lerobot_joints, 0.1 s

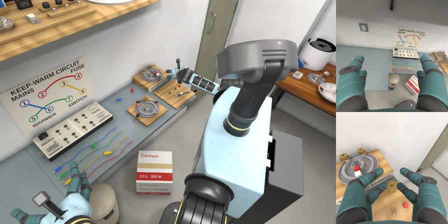R joints -21 39 23 93 0 -44 145, 428 -661 98, 53 -64 -55, -77 -64 0, 33, tips 19 -25 131, 19 24 131, -19 18 130, -19 -19 131. L joints -2 55 58 141 -86 88 -73, 384 314 487, 81 -37 -46, -35 -93 12, 112, tips 19 66 131, 19 -66 131, -19 -66 131, -19 66 131. Torso joints 874. Base. Camera 124 412 976, 18 -64 -75, -93 -36 8
{"right_j1.pos": -20.5, "right_j2.pos": 39.3, "right_j3.pos": 23.0, "right_j4.pos": 93.0, "right_j5.pos": 0.0, "right_j6.pos": -44.3, "right_j7.pos": 144.9, "right_grip.pos": 30, "right_thumb_x.pos": 18.6, "right_thumb_y.pos": -25.0, "right_thumb_z.pos": 130.5, "right_index_x.pos": 18.6, "right_index_y.pos": 24.4, "right_index_z.pos": 130.8, "right_middle_x.pos": -18.6, "right_middle_y.pos": 18.1, "right_middle_z.pos": 129.8, "right_ring_x.pos": -18.6, "right_ring_y.pos": -19.1, "right_ring_z.pos": 131.1, "left_j1.pos": -2.3, "left_j2.pos": 55.5, "left_j3.pos": 57.6, "left_j4.pos": 141.4, "left_j5.pos": -86.5, "left_j6.pos": 88.4, "left_j7.pos": -72.8, "left_grip.pos": 100, "left_thumb_x.pos": 18.6, "left_thumb_y.pos": 66.1, "left_thumb_z.pos": 131.0, "left_index_x.pos": 18.6, "left_index_y.pos": -66.2, "left_index_z.pos": 131.0, "left_middle_x.pos": -18.6, "left_middle_y.pos": -66.2, "left_middle_z.pos": 131.0, "left_ring_x.pos": -18.6, "left_ring_y.pos": 66.2, "left_ring_z.pos": 131.0, "t1.pos": 874.1, "forward.pos": 0.0, "left.pos": 0.0, "turn_left.pos": 0.0}

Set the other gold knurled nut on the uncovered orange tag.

{"right_j1.pos": -25.3, "right_j2.pos": 42.1, "right_j3.pos": 23.3, "right_j4.pos": 106.3, "right_j5.pos": 5.7, "right_j6.pos": -49.4, "right_j7.pos": 141.6, "right_grip.pos": 30, "right_thumb_x.pos": 18.6, "right_thumb_y.pos": -25.0, "right_thumb_z.pos": 130.5, "right_index_x.pos": 18.6, "right_index_y.pos": 24.4, "right_index_z.pos": 130.4, "right_middle_x.pos": -18.6, "right_middle_y.pos": 15.1, "right_middle_z.pos": 128.5, "right_ring_x.pos": -18.6, "right_ring_y.pos": -15.4, "right_ring_z.pos": 130.2, "left_j1.pos": -2.4, "left_j2.pos": 55.3, "left_j3.pos": 57.6, "left_j4.pos": 141.4, "left_j5.pos": -86.6, "left_j6.pos": 88.4, "left_j7.pos": -72.9, "left_grip.pos": 100, "left_thumb_x.pos": 18.6, "left_thumb_y.pos": 66.1, "left_thumb_z.pos": 131.0, "left_index_x.pos": 18.6, "left_index_y.pos": -66.2, "left_index_z.pos": 131.0, "left_middle_x.pos": -18.6, "left_middle_y.pos": -66.2, "left_middle_z.pos": 131.0, "left_ring_x.pos": -18.6, "left_ring_y.pos": 66.2, "left_ring_z.pos": 131.0, "t1.pos": 874.9, "forward.pos": 0.0, "left.pos": 0.1, "turn_left.pos": 0.0}
